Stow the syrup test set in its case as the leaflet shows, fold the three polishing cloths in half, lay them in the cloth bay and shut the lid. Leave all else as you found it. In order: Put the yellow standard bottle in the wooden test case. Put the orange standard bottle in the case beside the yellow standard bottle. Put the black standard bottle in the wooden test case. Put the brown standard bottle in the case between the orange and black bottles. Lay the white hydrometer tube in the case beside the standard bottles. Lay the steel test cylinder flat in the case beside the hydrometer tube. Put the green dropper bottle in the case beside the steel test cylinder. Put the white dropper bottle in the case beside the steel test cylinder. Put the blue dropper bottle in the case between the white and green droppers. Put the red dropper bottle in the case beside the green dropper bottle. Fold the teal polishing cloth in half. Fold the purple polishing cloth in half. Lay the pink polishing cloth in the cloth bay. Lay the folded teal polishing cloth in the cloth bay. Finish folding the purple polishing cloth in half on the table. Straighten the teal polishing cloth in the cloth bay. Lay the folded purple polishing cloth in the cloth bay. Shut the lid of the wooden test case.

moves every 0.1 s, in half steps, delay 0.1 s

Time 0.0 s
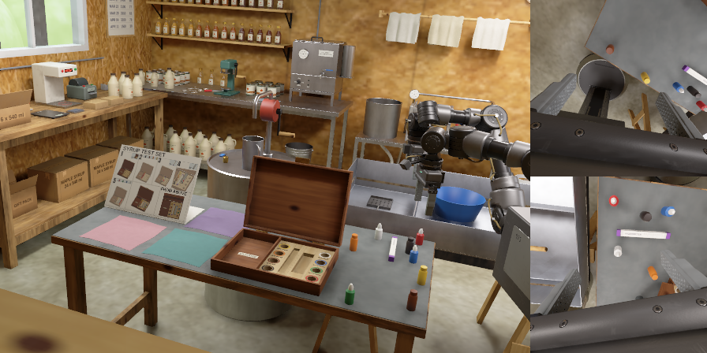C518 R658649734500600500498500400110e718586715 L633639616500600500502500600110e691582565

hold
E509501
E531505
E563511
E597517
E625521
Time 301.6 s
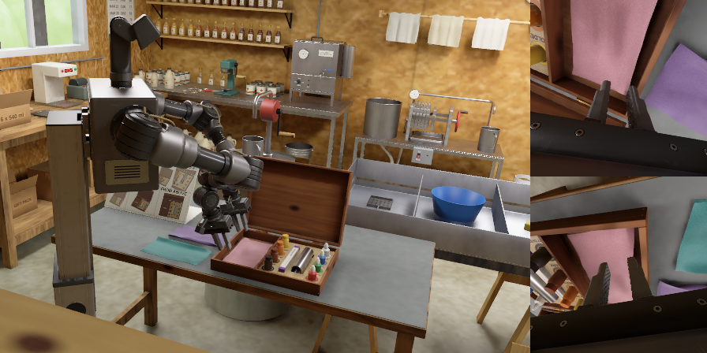C518 R476708664532594513409527530025e492619616 L490708705529596503409527530024e446605749

R509478463504480514500 L479478471504480516500
R515488450502474513503 L475488457502474513503
R518498439501468511500 L472498446501470511500
R522502433501466511500 L470502439501466511500
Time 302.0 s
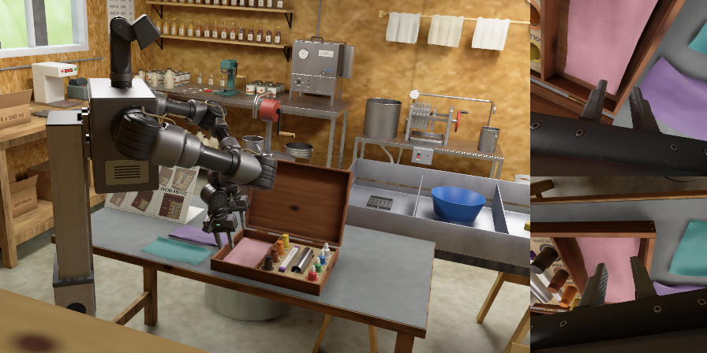C518 R478704656520596519403517517032e503614604 L486704699519598508403518516033e453603743

R524504434499466510500e541486404 L471504437499466510500e537512438
R523504436499466510500e534484406 L469504437499464510500
R522504438499464510500e526484412 L469504437497466510500
R522506440499464510500e521486414 L467504434497464512500e528512439
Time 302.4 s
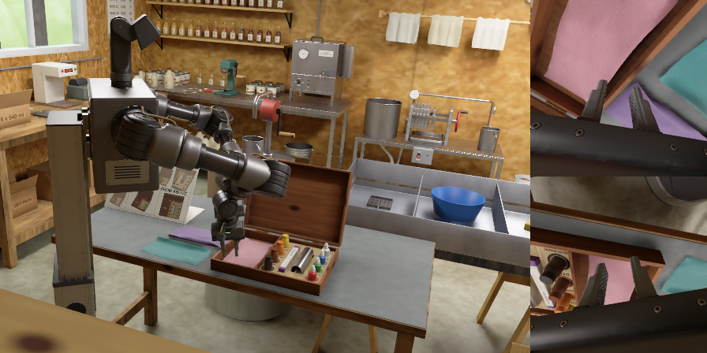C518 R483705643509597522401511493032e511611585 L480705687510599511401511493033e460606732

R521504442497464510500 L468504432497464510500e529504438
R521504444497466510500 L470504431497466510500e527502437
R520502447497468510500 L472504433495468509500e523496442
R518504453498470508500 L474504438496470507500e519496449
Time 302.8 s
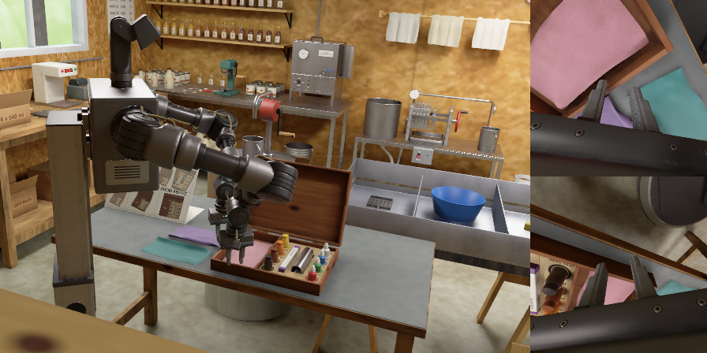C518 R487706631497598521405504469032e514608570 L474706673501599510405504469033e465607720

R515502465496476505500 L482500455496478505500
R509502478497486503500 L486502471497486503500
R505500491499494502500 L493500488499492502500
L497500495
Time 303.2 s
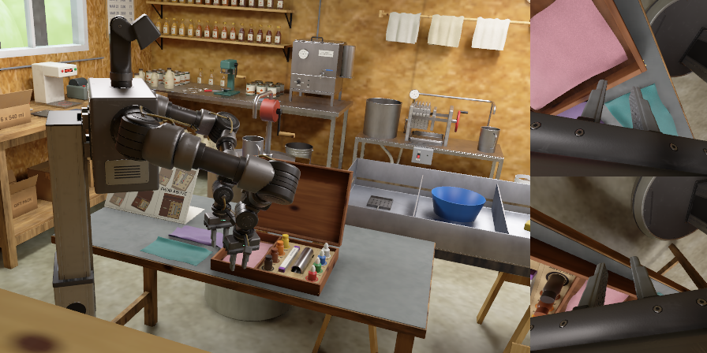C518 R490706625491598519410500456032e515605563 L470706665497600508410501457033e468608712

R500500500
hold
hold
B500500502
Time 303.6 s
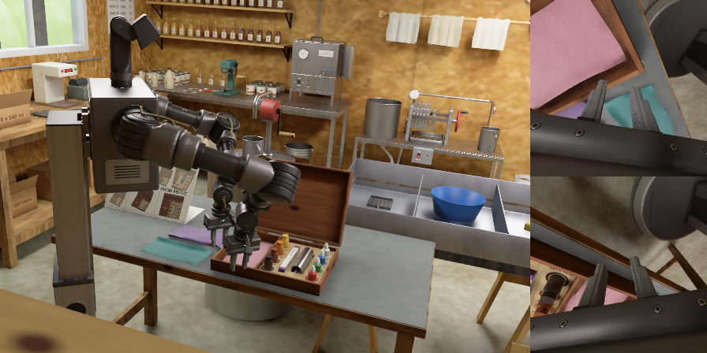C518 R490706624490598519410500456032e515605562 L470706664496600508411501455033e468608711

B500500511
B500500523
L499500504 B500500536
R499500504 B500500547
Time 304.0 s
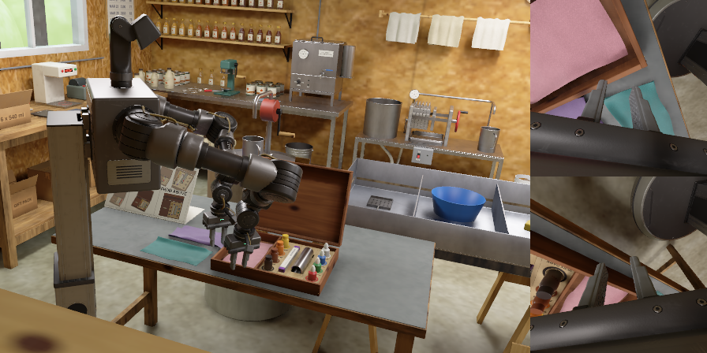C518 R490706627490598519412500453032e517605566 L469706666496600508412501453033e465608713

B500500558
R499500504 B500500566
R497498501500498500500 L497500501 B500500573
R497498501 B500500576
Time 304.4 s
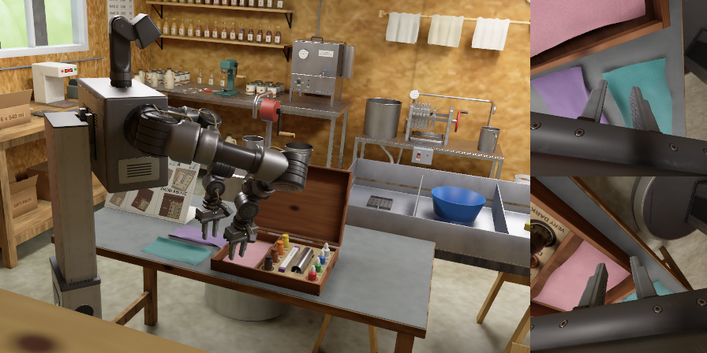C518 R486706647487598517422500437032e524606588 L458706682495600507422500437033e449608725

B500500580
R499500502 B500500581
B500500579
B500500576
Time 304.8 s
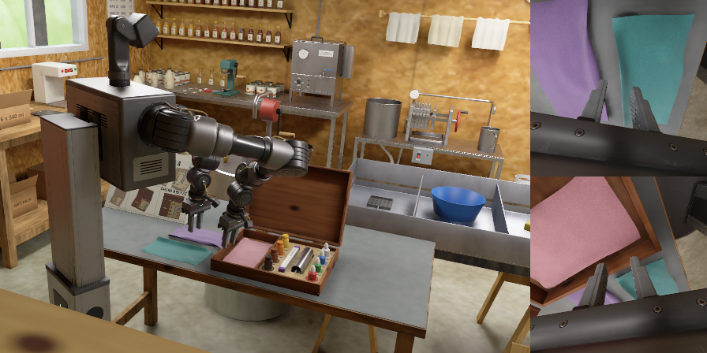C518 R477706669483598513439500421032e527605620 L442706697493600506439500421033e423608737

B500500572
B500500565
B500500555
B500500545
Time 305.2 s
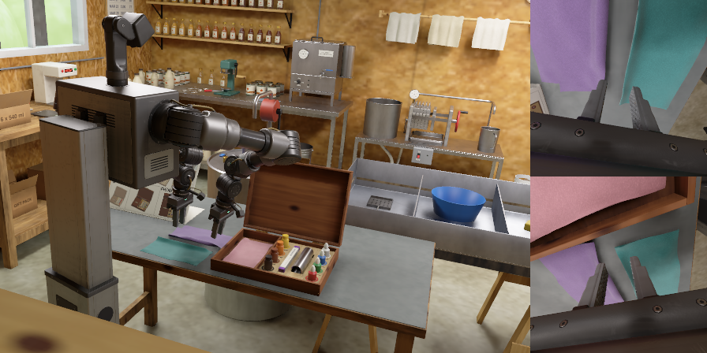C518 R465706687481598509456500410032e524605650 L425706706492600504456500410033e397608742

R503500498 B500500534
L503500498 B500500522
R502500496 B500500510
R501500497500502500500
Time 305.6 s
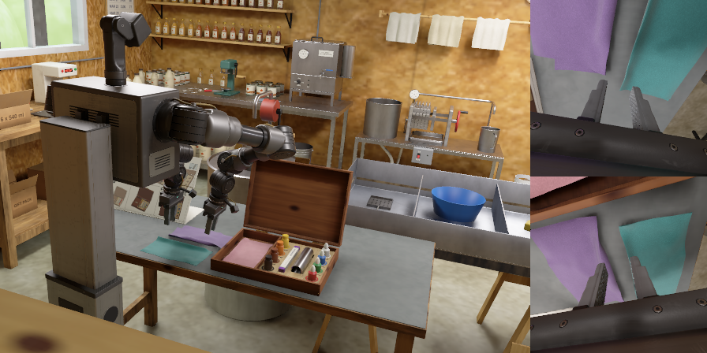C518 R458706693480598507465500406032e520605664 L417706709492600504464500407033e384608742

hold
hold
hold
hold
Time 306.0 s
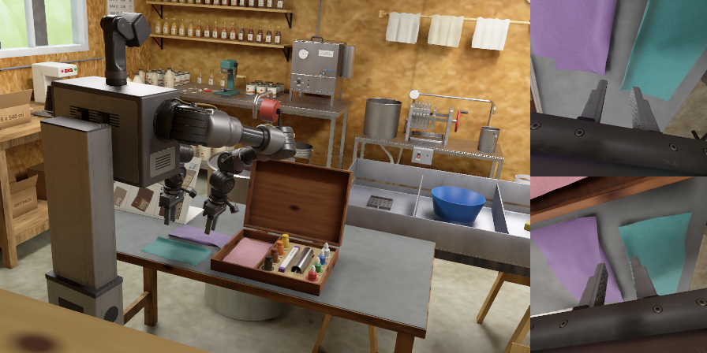C518 R459706693480598507464500407032e520606665 L417706709492600504464501407033e384608742

R497504499 L499504498
R496512498 L498512497
R495522496497500499500 L497524495498500501500
R492532495497498499500 L494532494
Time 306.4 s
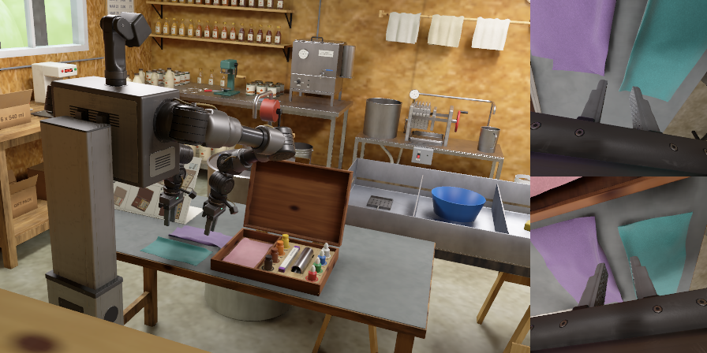C518 R458707693480598507464500407032e519606664 L417707709492600504464501407033e384609742

R491538496497498499500 L491538494497498502500
R490542495497498499500 L491542494497498502500
R491542496497500499500 L493544492
R490540495497498499500 L496540493498500501500
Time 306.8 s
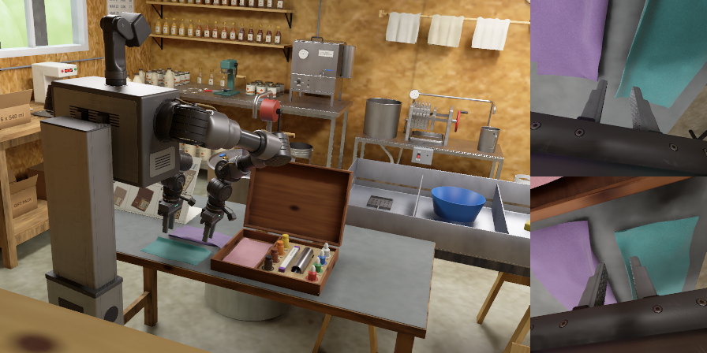C518 R456715692481598505465498406032e516612665 L415715708490599501465498406033e383614740

R492534495 L497534495
R495528496 L496528498
R497522499 L496522498
R497520499 L499520498
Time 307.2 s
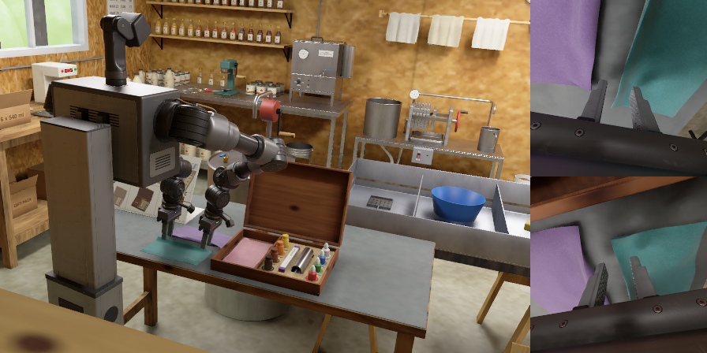C518 R455722691481598504466497406032e513617665 L415722707489599501465497406033e382619738

R500516500 L500516500
R502514499 L500514500
R500510500e494500506 L500510500
R500508500e494500506 L502508499
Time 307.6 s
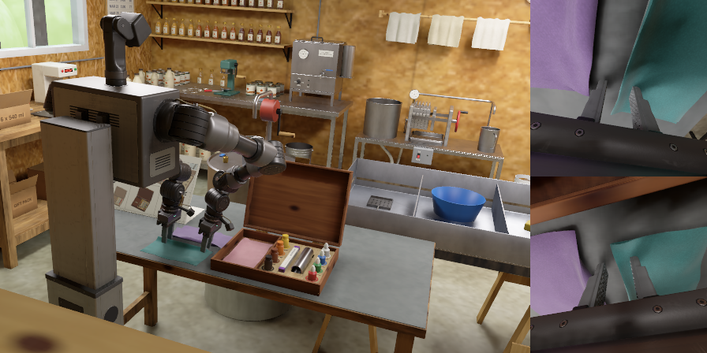C518 R455725691481598504466497406032e512619665 L415725707490599501465497406033e382622737

hold
hold
hold
R499502498500500500497 L499502498498500501497
L498500497498500501493
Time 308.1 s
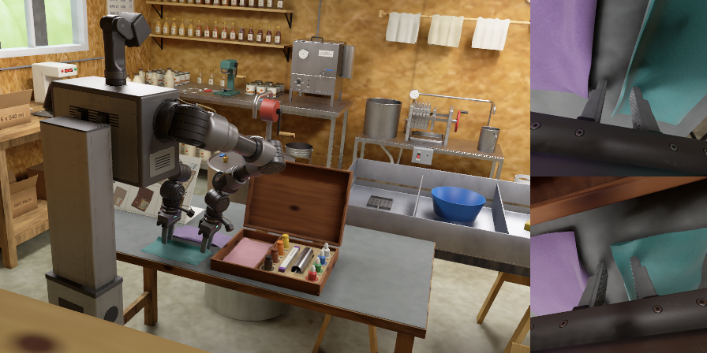C518 R455726691481598504466497406032e512619666 L415726707490599501465497406033e382622737

R500502496500500500493 L497500495
R499502494500500500492 L497500495500500500494
R499502494500500500496 L497502495
R499502494500500500495 L500502496500498500496
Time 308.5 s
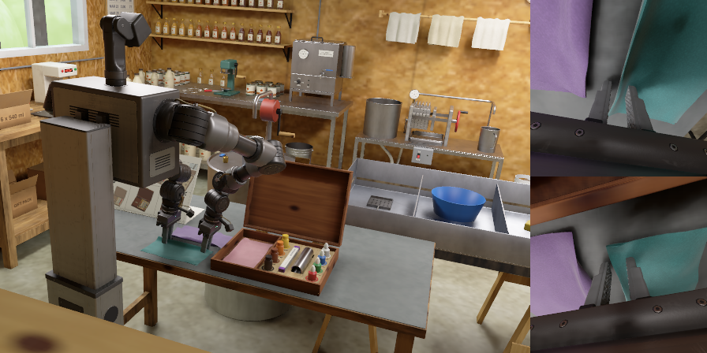C518 R455726691481598503466497406022e512619665 L414726706489599500465496406021e382622737

R499502494 L500500496
R499502494500500500496 L500500496502500499496
R499502494 L499500494
R499502494500500500496 L497502495500500500496
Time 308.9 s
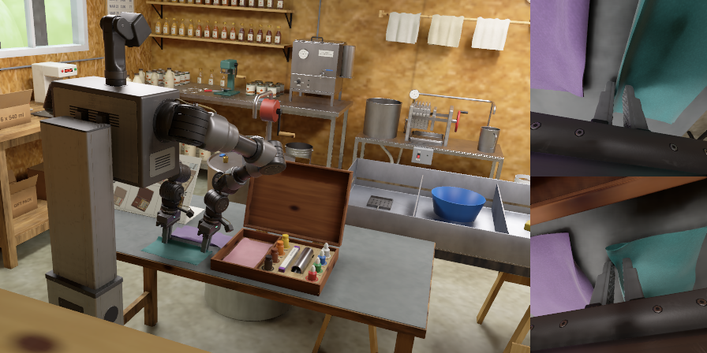C518 R454726690481598504466497406013e512619665 L414726705489599500466496406013e382623736

R498502492 L497502495
R498502492499500498497 L497500495501500502497
R498502492 L499500494
R499502494500500500497 L499502494500500500497
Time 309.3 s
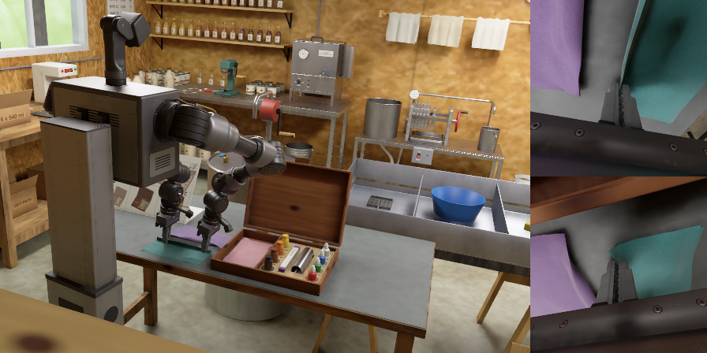C518 R454725689481598503466497406003e512620665 L414726704489599500466497406003e382623736

L498500497
hold
hold
hold
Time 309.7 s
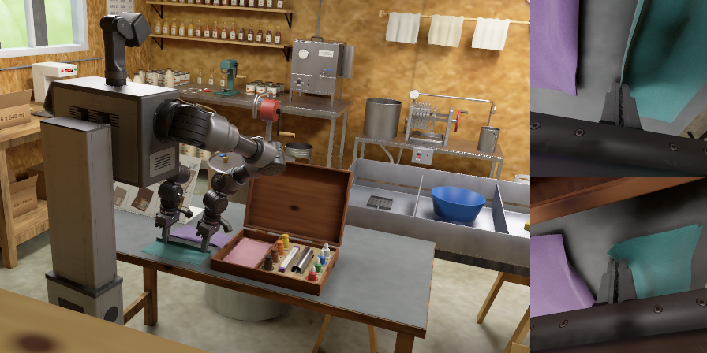C518 R454725688481598504465497406002e512620665 L414726703490599500466497406003e382623736

hold
R501498497 L500496500e507492500
R501492497 L499492498
R501482497 L499482498
R499474498502500499500 L498474501503502501500
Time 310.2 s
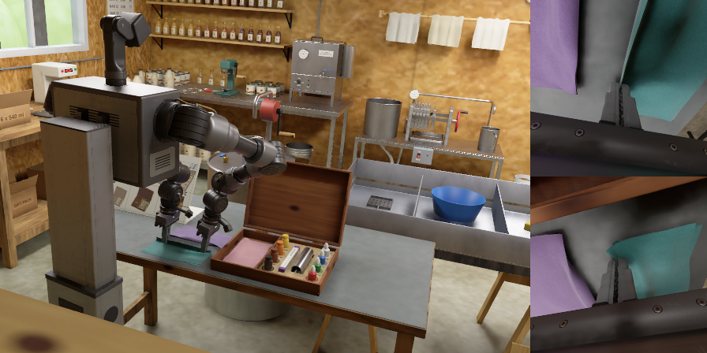C518 R454724688481598504465497406002e513619664 L413725703489599500466497406003e383622736

R499466498 L498464501
R500460500503502498500 L497460499504500500500
R502458499 L499458498503500498500
R502458499502500499500 L500458500
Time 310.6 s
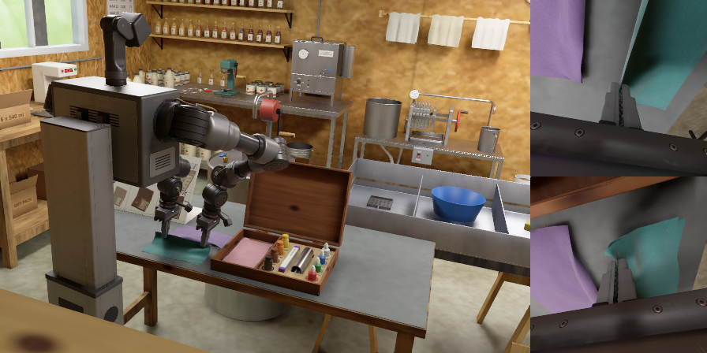C518 R453717688482598506465499406002e515616665 L413718703490599503465499406003e383618738

R503456501502500499500 L500456500
R503454501e510462508 L501452502e518452510
R504450502 L501450502501500502500e524440509
R505448501 L502448503e521442508
